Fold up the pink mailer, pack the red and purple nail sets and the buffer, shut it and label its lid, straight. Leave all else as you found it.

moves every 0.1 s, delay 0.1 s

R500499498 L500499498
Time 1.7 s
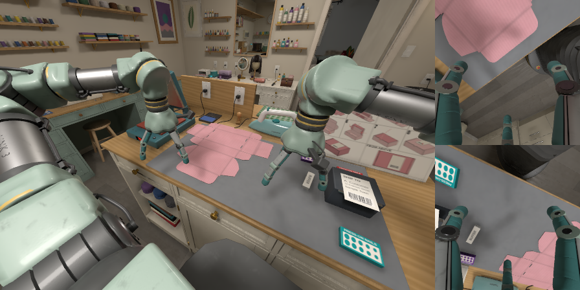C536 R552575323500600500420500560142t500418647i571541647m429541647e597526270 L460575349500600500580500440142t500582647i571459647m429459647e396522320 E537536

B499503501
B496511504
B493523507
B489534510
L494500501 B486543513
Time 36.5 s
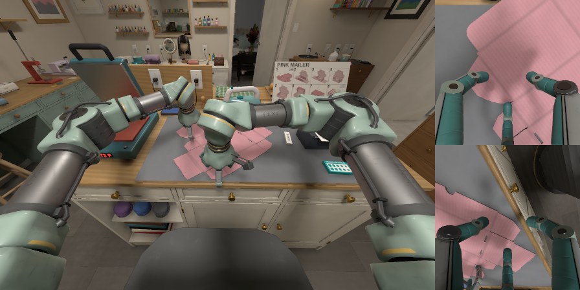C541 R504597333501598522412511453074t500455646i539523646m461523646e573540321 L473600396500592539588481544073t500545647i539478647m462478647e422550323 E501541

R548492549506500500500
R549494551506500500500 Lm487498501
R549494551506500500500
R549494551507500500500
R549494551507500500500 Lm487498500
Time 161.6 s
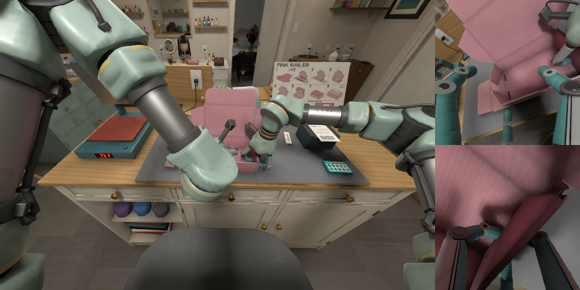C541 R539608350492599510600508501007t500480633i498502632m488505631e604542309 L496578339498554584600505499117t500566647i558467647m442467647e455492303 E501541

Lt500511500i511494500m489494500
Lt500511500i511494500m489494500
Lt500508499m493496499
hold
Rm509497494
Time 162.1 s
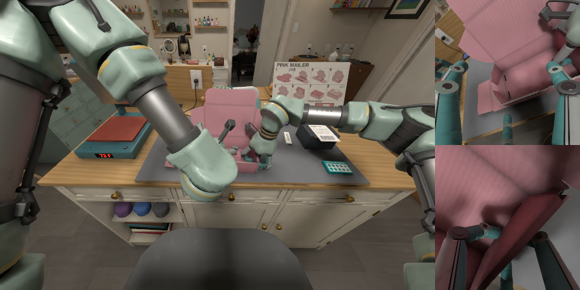C541 R539608350492599510600508501007t500480633i498502632m488505631e604542309 L496578339498554584600505499142t500581647i571459647m429459647e455492303 E501541

Ri493492491m508497494
R500499499
hold
Ri494492492m507497495
hold
Ri495492492m506497495
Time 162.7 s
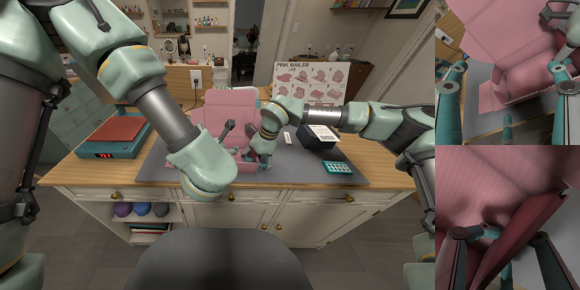C541 R539608350492599510600508501008t500481633i498502631m488505630e604542309 L496578339498554584600505499142t500582647i571459647m429459647e455492303 E501541

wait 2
Ri496491492m505497495
Lt500499500i499500500m501500500
R499498499500500499500t500512493i491489488m510495492 L498499500498501499500t500490500i492504500m508505500
R498498499500501497500t500513492i489488486m513494490 L495498501495503498500t500488500i490506500m510506500
R497498500500502496500t500512493i491490488m512495492 L492498503491505496500t500489500i491505500m510506500
R497499500500503495500t500508497i501496496m507498497 L489497505488506495500t500492500i491505500m509505500
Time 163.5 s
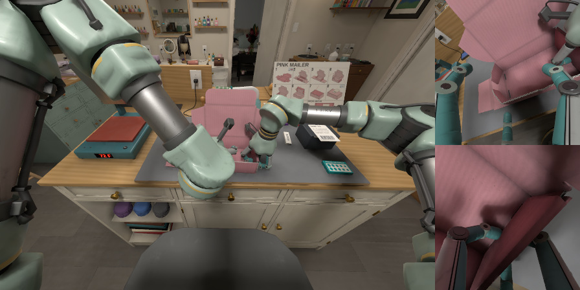C541 R539608350494599510600506501008t500482632i498502630m487505629e603541309 L496578339500557582600504497127t500572647i562464647m438464647e452492303 E501541

R497499500500503495500t500503500i514504501m499502502 L487498506486507494500t500494500i491505500m510505500
R497498499500502495500t500503501i515505502m499502503 L487498507485507494500t500495500i491505500m510505500
R498499500501502495500t500498501i517506502m494504503 L487499507485507495500t500495500i491505500m509506500
R498499500501502495500t500499501i512502502m498502502 L487499508485506495500t500494500i491505500m510506500
R498499499500503494500t500493501i514504501m494504501 L487500509484506495500t500492500i491505500m508505500
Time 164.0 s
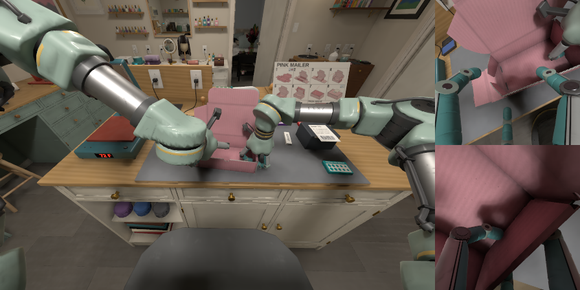C541 R539608350501599510600499497017t500483632i513509632m485508632e600539311 L492578341511571569599496488101t500562647i550471647m451472647e429496304 E501541

R498499499500503494500t500495501i505501501m498502500 L486501510484505495500t500492500i497502500m504502500
R498499500500503494500t500489502i504503500m494504500 L485503512484505495500t500492500i496502500m503501500
R498499500500502495500t500490501m496503500 L484505513484504495500t500496500i500500499m501500500
R498500500500502495500 L483507514484503496500t500494500i487508498m514508498
R498500499500502495500t500494501i500501500 L483508515483502496500t500499500i498501500m501501500
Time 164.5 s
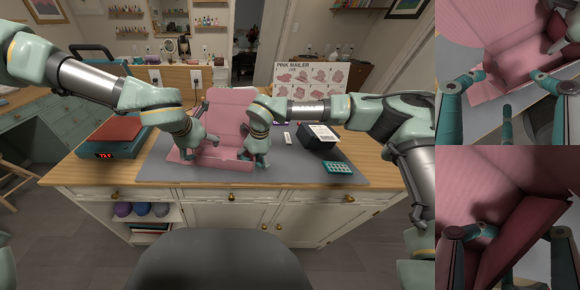C541 R538607351509599510599492494034t500474632i522512633m479512633e595537313 L486580346521584550598486483084t500552647i543475647m458475647e412503303 E501541

R498501499500502495500t500496502 L483509516483502497500t500493499i492505499m507504499
R499502499t500497503 L483511516483502497500t500498500i504497501m494497501
R499504499 L485514515483502497500t500499500i504498500
R500506499t500497504 L488517514483502496500m495497500
R500507499t500497504 L494521514484502496500
